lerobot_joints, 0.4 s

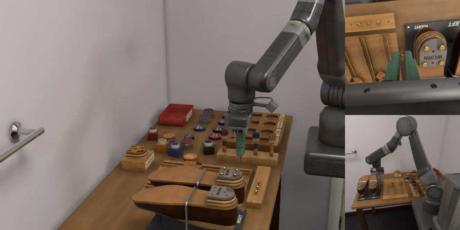R joints -63 34 86 0 59 63, 341 405 200, 0 1 -100, 0 100 1, 9. Torso joints 489. Base. Camera 128 1652 783, 30 -89 -35, -95 -30 -4
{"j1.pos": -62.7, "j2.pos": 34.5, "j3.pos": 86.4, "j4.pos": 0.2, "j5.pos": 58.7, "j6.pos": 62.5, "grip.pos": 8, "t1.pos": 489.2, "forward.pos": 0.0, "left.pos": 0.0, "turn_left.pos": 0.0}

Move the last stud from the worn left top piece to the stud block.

{"j1.pos": -57.7, "j2.pos": 30.1, "j3.pos": 108.0, "j4.pos": 0.1, "j5.pos": 41.8, "j6.pos": 57.6, "grip.pos": 0, "t1.pos": 489.2, "forward.pos": 0.0, "left.pos": 0.0, "turn_left.pos": 0.0}
